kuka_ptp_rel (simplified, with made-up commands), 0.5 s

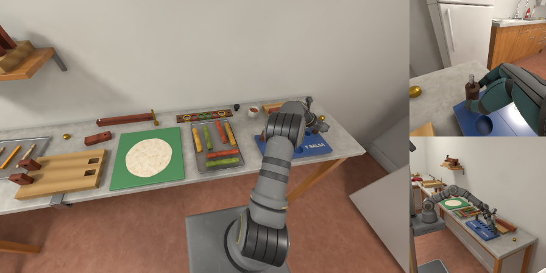R joints 25 51 -22 73 -48 43 155, 445 -486 63, 40 -54 -74, -81 -59 0, 13, tips 13 20 105, 13 55 106, 6 37 54. Torso joints 522. Base. Head -10 50. Camera 16 145 631, 63 -11 -77, -17 -99 0

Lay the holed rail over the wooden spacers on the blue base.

GRIP(19.6)
SET_thumb({thumb_x -0.1, thumb_y -3.7, thumb_z 0.0})
SET_index({index_x 0.0, index_y 5.3, index_z 0.0})
SET_middle({middle_x 0.0, middle_y 0.3, middle_z 8.4})
